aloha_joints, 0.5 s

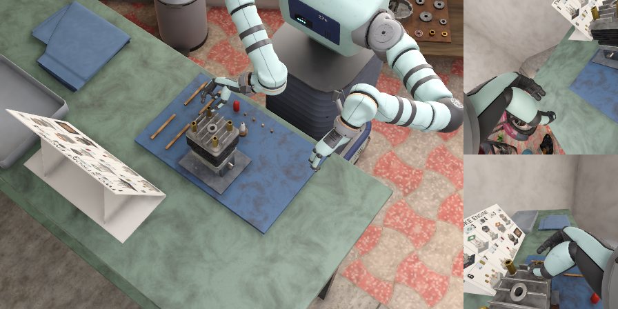R joints 143 20 -116 81 -128 125 -30, 575 -43 263, 75 -17 -64, -23 -97 0, 14, tips 13 21 104, 13 58 105, 5 37 62. L joints 78 82 -30 105 116 -106 65, 538 306 285, 0 0 -100, -99 17 0, 34, tips 13 -16 104, 17 -63 105, 4 -63 105. Torso joints 181. Base. Camera 1276 623 1719, -37 -31 -87, -62 79 -2
[1.355, 1.433, -0.519, 1.828, 2.032, -1.841, 1.128, 0.42, 0.013, -0.016, 0.104, 0.017, -0.063, 0.105, 0.004, -0.063, 0.105, 2.495, 0.351, -2.030, 1.412, -2.240, 2.175, -0.530, 0.17, 0.013, 0.021, 0.104, 0.013, 0.058, 0.105, 0.005, 0.037, 0.062, 0.181, 0.000, 0.000, 0.000]

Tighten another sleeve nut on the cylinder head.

[1.355, 1.433, -0.519, 1.828, 2.031, -1.841, 1.127, 0.42, 0.013, -0.016, 0.104, 0.017, -0.063, 0.105, 0.004, -0.062, 0.105, 2.488, 0.539, -1.966, 1.642, -2.348, 1.917, -0.523, 0.17, 0.013, 0.020, 0.104, 0.012, 0.058, 0.105, 0.005, 0.037, 0.061, 0.181, 0.000, 0.000, 0.000]
